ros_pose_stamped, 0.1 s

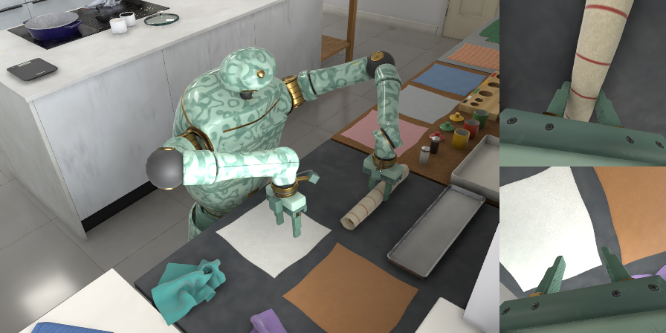R 475 -176 886, 9 -1 -100, 98 -17 9, 60. L 550 184 809, 0 0 -100, -100 -1 0, 40. Base. Camera 1032 -834 1734, -58 55 -60, 72 69 -6
right_pose: {position: {x: 0.4752, y: -0.1761, z: 0.8857}, orientation: {x: 0.764, y: 0.644, z: 0.030, w: 0.031}}
right_gripper: {position: 0.0601}
left_pose: {position: {x: 0.5502, y: 0.1843, z: 0.8095}, orientation: {x: 0.712, y: -0.702, z: 0.000, w: 0.001}}
left_gripper: {position: 0.0401}
base: {forward: 0.0000, left: 0.0000, turn_left: 0.000}

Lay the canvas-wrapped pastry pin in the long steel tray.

right_pose: {position: {x: 0.4750, y: -0.1763, z: 0.8858}, orientation: {x: 0.764, y: 0.644, z: 0.030, w: 0.031}}
left_pose: {position: {x: 0.5538, y: 0.1843, z: 0.8268}, orientation: {x: 0.712, y: -0.702, z: 0.000, w: 0.001}}
left_gripper: {position: 0.0315}
base: {forward: 0.0000, left: -0.0001, turn_left: 0.000}
